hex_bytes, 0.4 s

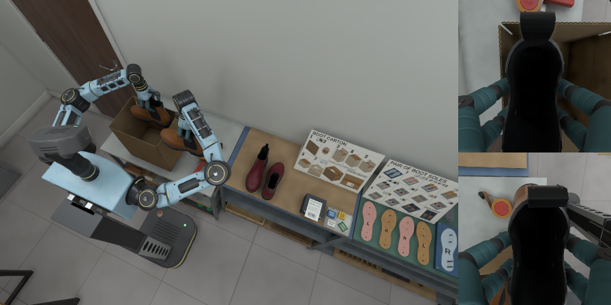R -186 950 577, -5 100 -6, -39 -7 -92, 43, tips 18 -29 130, 19 30 130, -19 29 130, -19 -28 130. L -415 1044 809, 12 99 -7, -39 -2 -92, 42, tips 18 28 130, 19 -31 130, -19 -30 130, -19 26 131. Base. Camera 1482, 0 89 45, 100 0 0

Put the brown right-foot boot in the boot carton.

8047FF801800800800BE880080080080080080080080080080080080074D7E7D18800800800C18800800800800800800800800800800800800800800800
